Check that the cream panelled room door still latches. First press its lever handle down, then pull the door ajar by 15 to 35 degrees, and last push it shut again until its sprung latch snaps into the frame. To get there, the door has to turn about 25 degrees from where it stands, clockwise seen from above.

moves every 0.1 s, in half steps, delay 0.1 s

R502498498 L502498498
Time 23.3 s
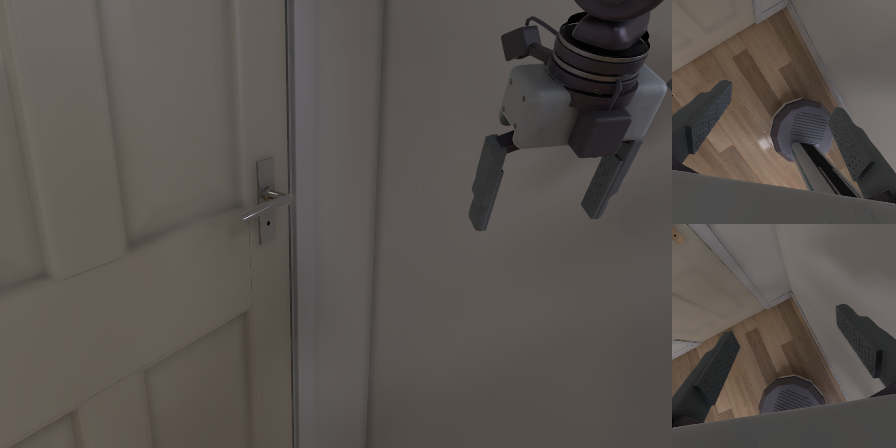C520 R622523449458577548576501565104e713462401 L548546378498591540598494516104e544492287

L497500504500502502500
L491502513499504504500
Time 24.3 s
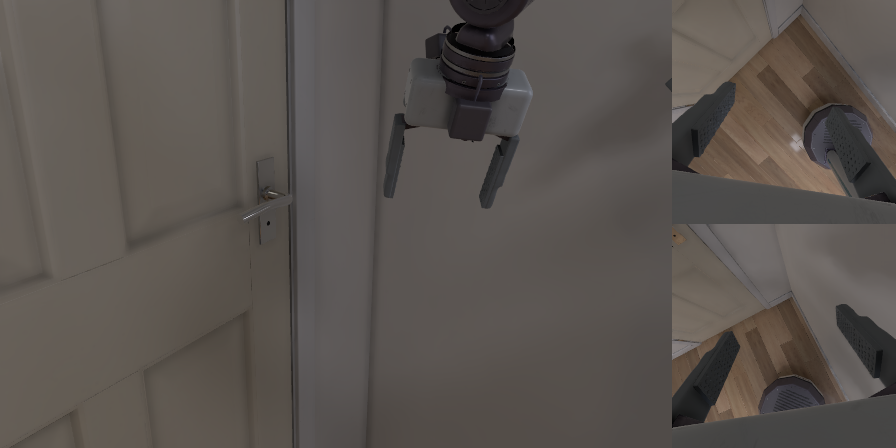C520 R621523450458577548576501565104e712462401 L527549403490593536599511497094e536482313

L426502583496518518500
L426502581496518520481
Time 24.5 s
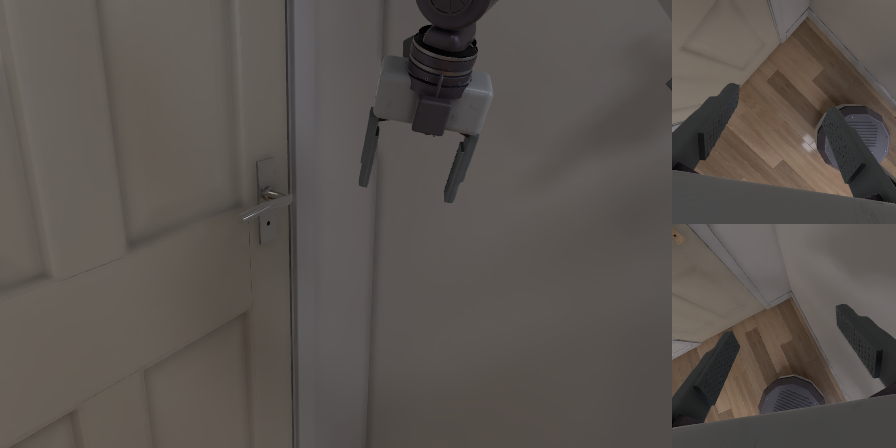C520 R621523449458577548576501565104e713462401 L519550412488593535598517491085e536479323

L424502580496518520500
L426504581494520519480
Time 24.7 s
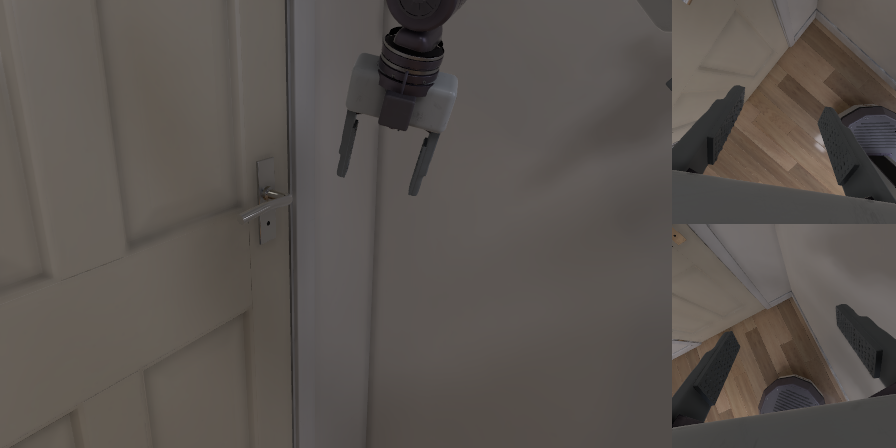C520 R621523450458577548576501565104e713462401 L511550420484593534596523484074e536478333

L424506580494522521500e499506602
L425508578496522522483e496518599
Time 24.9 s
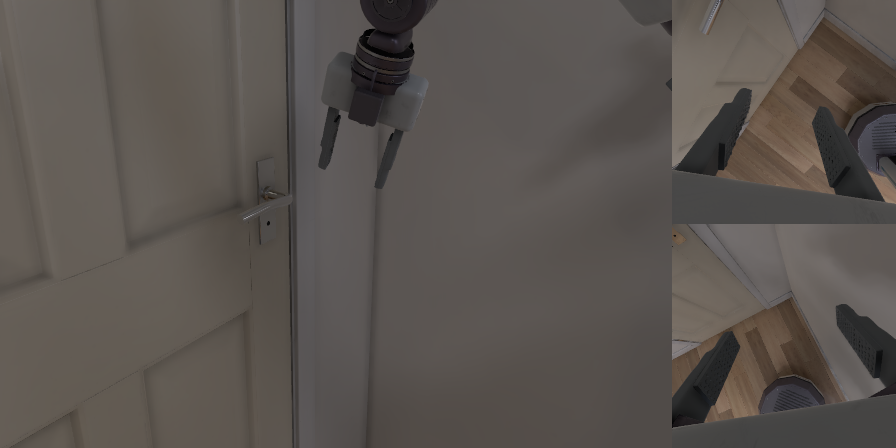C520 R621523450458577548576501565104e713462401 L504551429480593532593528476060e536477343

L425512576496522522500e499524596
L423516576495524524493e498534598
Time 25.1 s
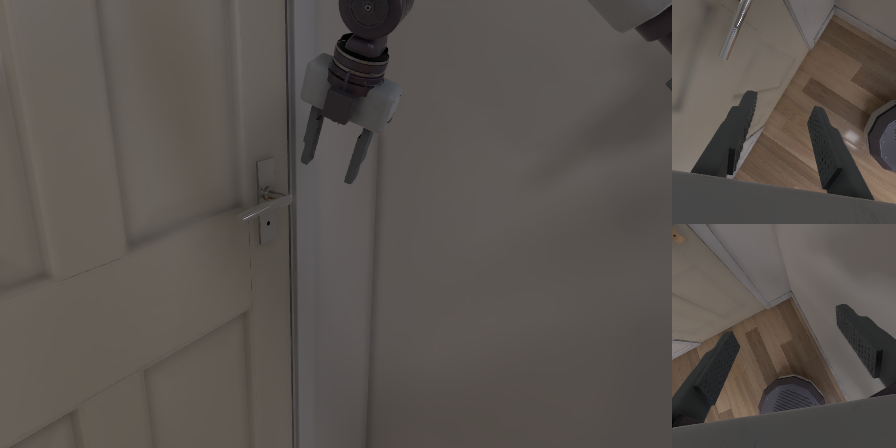C520 R621523450458577548576501565104e713462401 L496553437476592532589534469049e536478353

L431520567493526525500e496540587
L442522553493524523500
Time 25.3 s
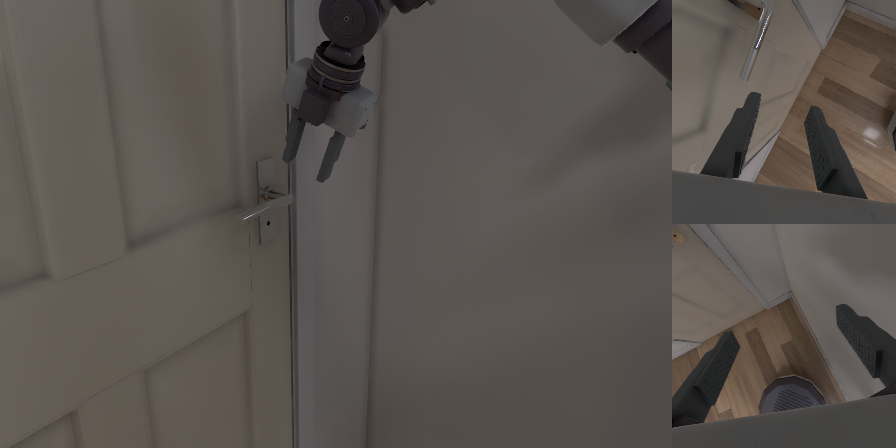C520 R621523450458577548576501565104e713462400 L488555445472590532583540460046e536481363

L458520536496518520500
L475512521497512514500
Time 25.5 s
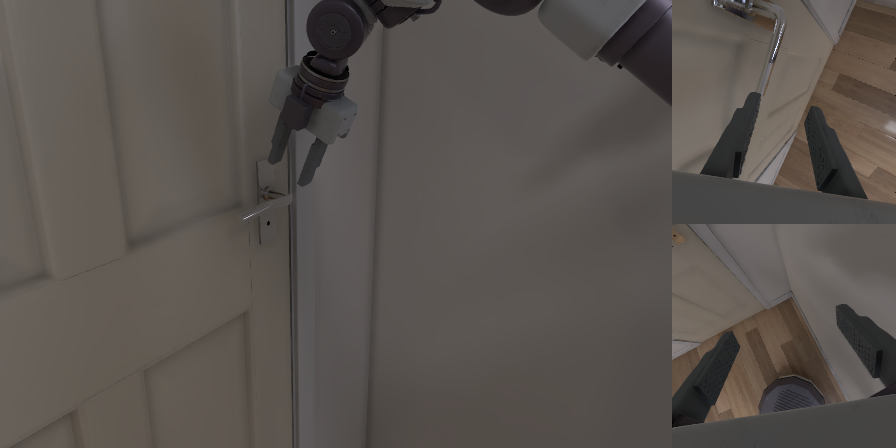C520 R621523450458577548576501565104e713462400 L482558451468589532576544453046e536485370

L490502508500508508500
L500498502
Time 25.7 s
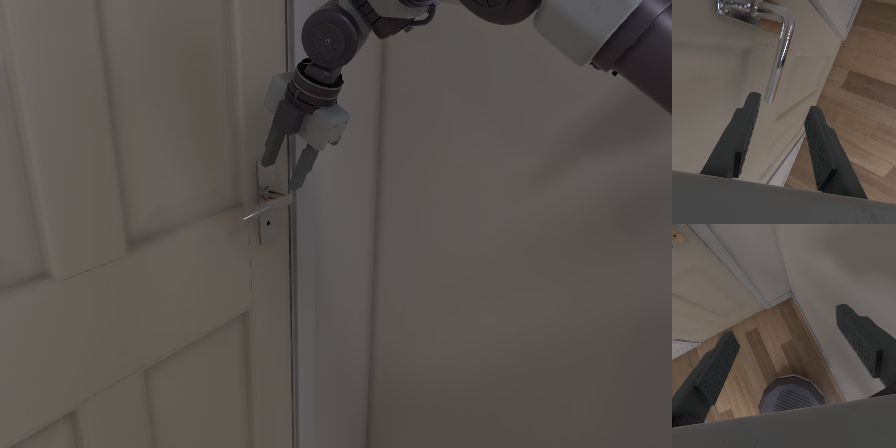C520 R621523450458577548576501565104e713462400 L480559453465588532572547449046e536487373

hold
hold
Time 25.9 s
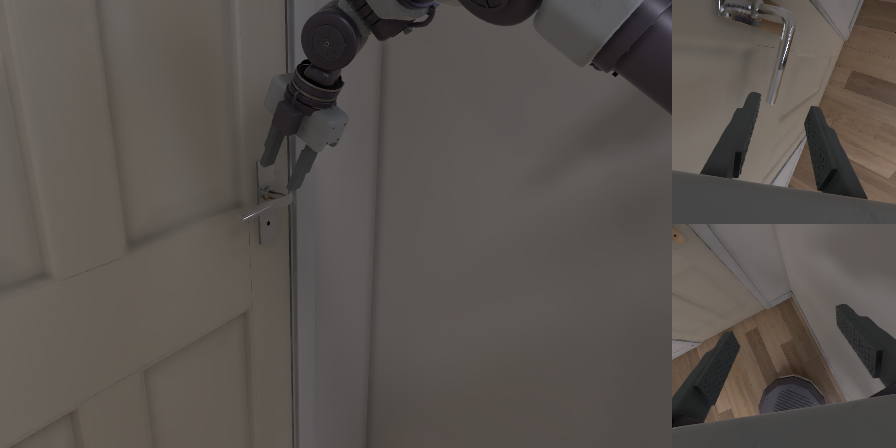C520 R622523449458577548576501565104e713462400 L480559453465588533572548449046e536487373

hold
hold
hold
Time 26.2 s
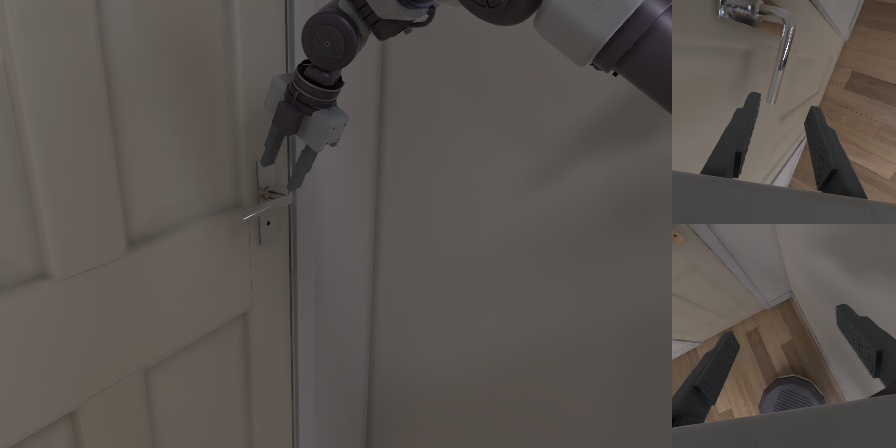C520 R621523450458577548576501565104e713462400 L480559453465588533572548449046e536487373

L505494497
hold
hold
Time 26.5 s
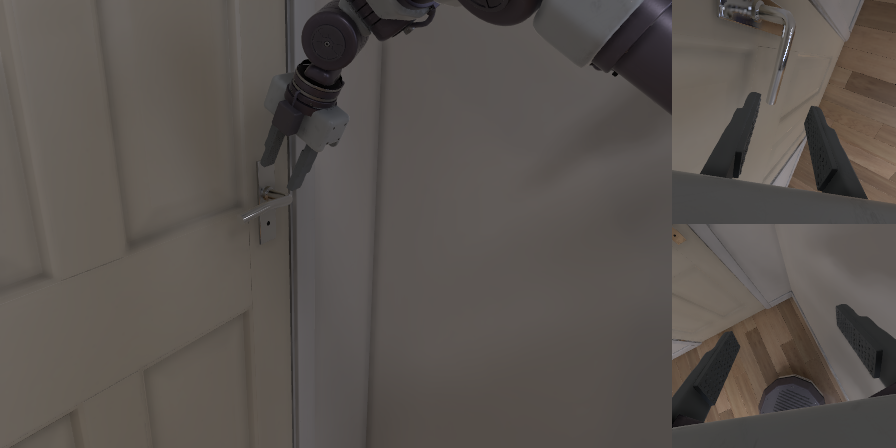C520 R621523450458577548576501565104e713462400 L480559453465588533572548449046e536487373

hold
L500506500
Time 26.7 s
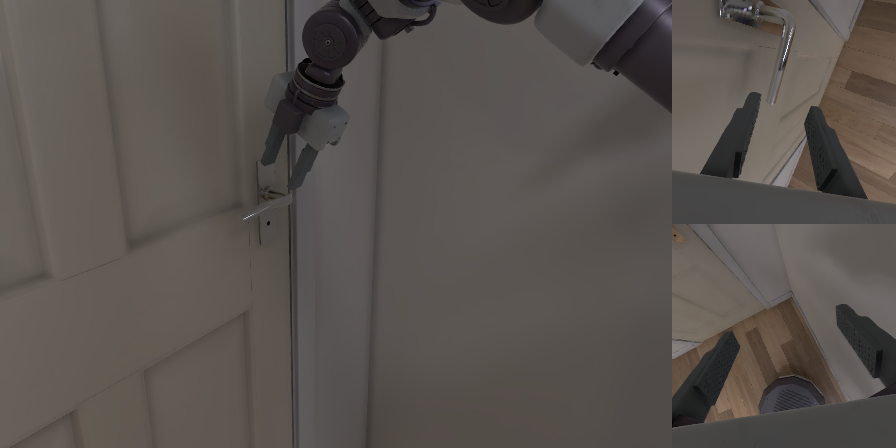C520 R621523450458577548576501565104e713462400 L480559453465587534572548449046e536487373

L493514503
L480530508
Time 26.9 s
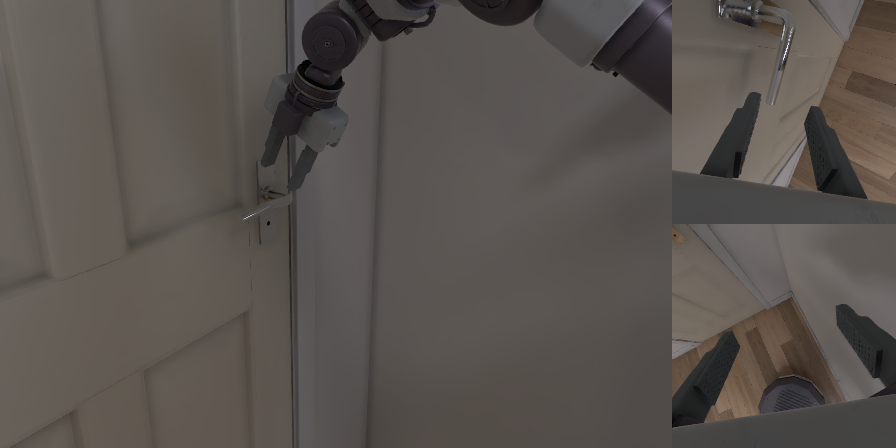C520 R622523450458577548576501565104e713462400 L479560453465588533572548449046e536487374

L469544514500498500500
L459560518
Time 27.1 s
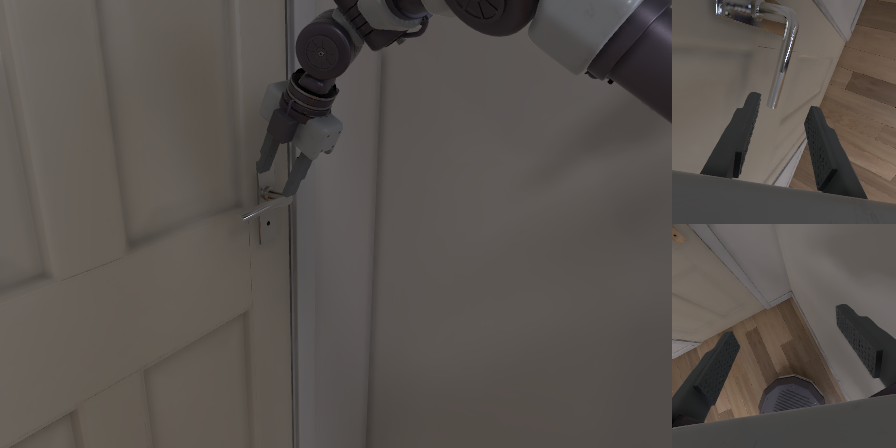C520 R622523449458577548576501565104e713462401 L477564454465588533572548449046e535489375

L459566522
L465566521500500500500
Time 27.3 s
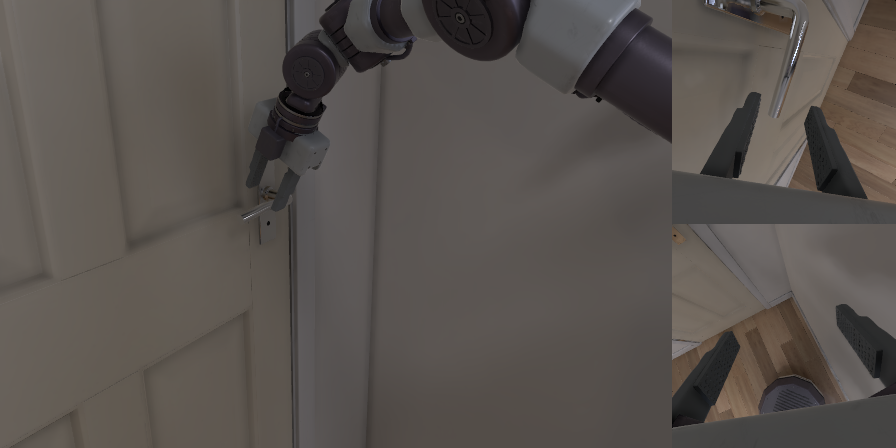C520 R621523450458577548576501565104e713462401 L472570457465588533572547450046e534494380

L476556519500500500460
L487540514500500500460
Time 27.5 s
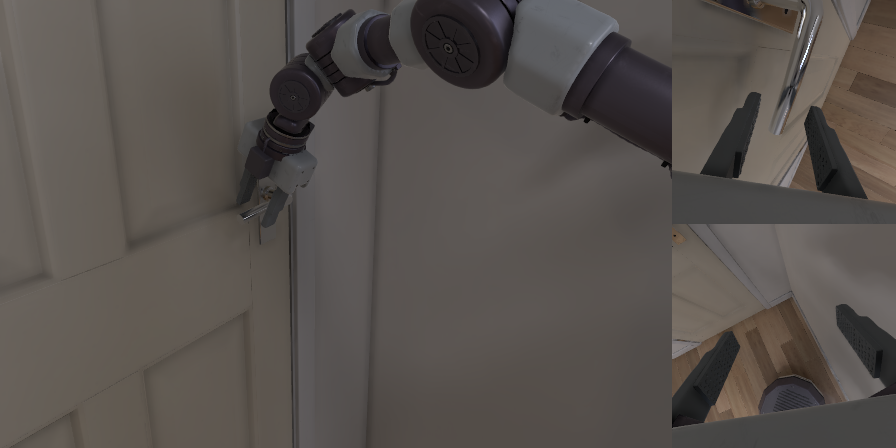C520 R621523450458577548576501565104e713462400 L468578459465588532572547449046e533501384

L494522509502500502460
L500508502502500500461
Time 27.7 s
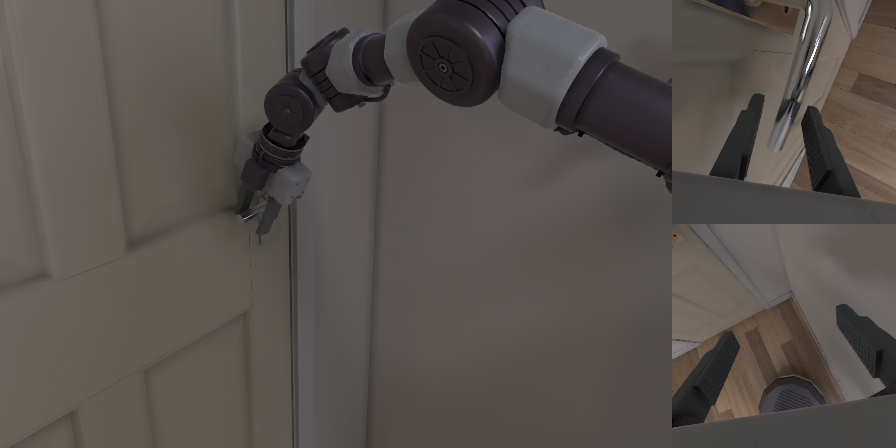C520 R621523450458577548576501565104e713462400 L467582461465588532572547449035e533505387

hold
hold
